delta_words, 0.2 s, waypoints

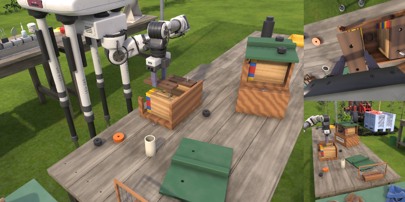R 10 474 914, 0 100 -1, 63 0 78, 55. Base. Camera 672, -3 53 85, 100 5 0

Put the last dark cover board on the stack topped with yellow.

R right 6 down 8 away 10 tipaway 0 close 11 B500500500
